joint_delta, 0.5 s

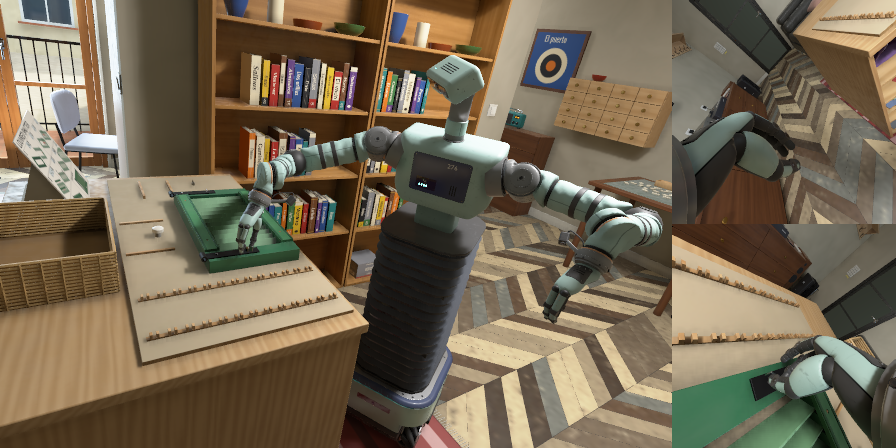R joints 43 63 -25 94 75 -77 48, 586 -345 69, 1 0 -100, 100 5 1, 14, tips 18 36 103, 18 76 105, 4 48 107. L joints 37 86 -17 102 106 -73 25, 519 400 163, 0 0 -100, -94 34 0, 12, tips 12 -27 104, 20 -51 105, 6 -52 105. Torso joints 192. Base. Camera 1352 297 600, -82 -41 -40, -50 86 13

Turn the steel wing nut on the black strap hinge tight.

R523487474517440414706486t502522488i500500500m500489495 L501499499500500499501499t500500500i500500500m500500500 B500500500
